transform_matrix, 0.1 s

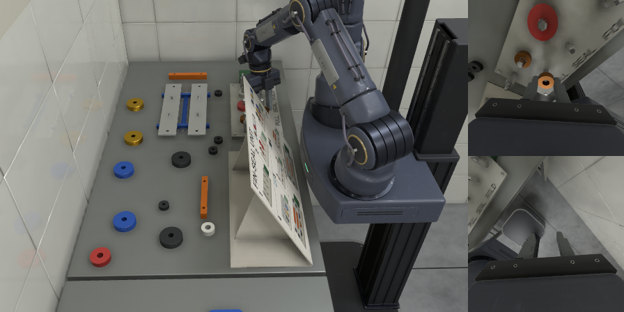R 29 -442 1042, 0 0 -100, -65 -76 0, 43. L 272 -228 922, -10 18 -98, -87 -50 0, 31. Base. Camera 405 976 1759, -2 -76 -65, -100 3 0
right matrix: 0.763 -0.646 0.001 0.029 -0.646 -0.763 -0.005 -0.442 0.004 0.003 -1.000 1.042; gripper: 0.043
left matrix: 0.491 -0.865 -0.104 0.272 -0.846 -0.501 0.181 -0.228 -0.209 -0.001 -0.978 0.922; gripper: 0.031
base: 0.000 0.000 0.000

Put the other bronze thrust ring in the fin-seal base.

right matrix: 0.763 -0.646 0.001 0.029 -0.646 -0.763 -0.006 -0.442 0.004 0.004 -1.000 1.042
left matrix: 0.491 -0.865 -0.104 0.273 -0.846 -0.501 0.181 -0.228 -0.209 -0.001 -0.978 0.916; gripper: 0.000
